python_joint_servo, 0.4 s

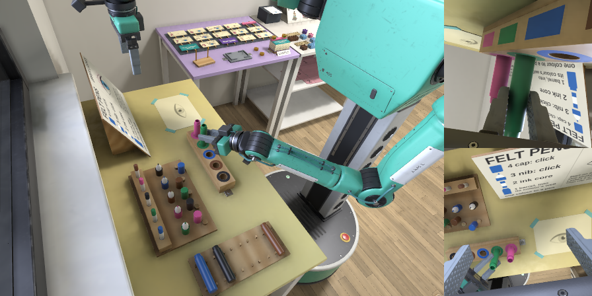R joints 95 53 -86 90 93 -97 42, 635 -355 343, 0 0 -100, -8 -100 0, 110. L joints 5 -4 -45 98 31 -39 150, 464 -229 88, 40 -85 -34, 90 43 -2, 22. Torso joints 662. Base. Camera 812 344 733, -41 -55 -72, -85 53 8
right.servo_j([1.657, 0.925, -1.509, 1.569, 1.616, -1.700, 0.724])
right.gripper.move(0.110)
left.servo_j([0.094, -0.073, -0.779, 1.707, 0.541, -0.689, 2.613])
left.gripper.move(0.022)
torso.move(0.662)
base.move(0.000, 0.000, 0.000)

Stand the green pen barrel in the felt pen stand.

right.servo_j([1.656, 0.926, -1.509, 1.568, 1.615, -1.699, 0.723])
left.servo_j([0.094, -0.061, -0.788, 1.649, 0.584, -0.629, 2.569])
left.gripper.move(0.000)
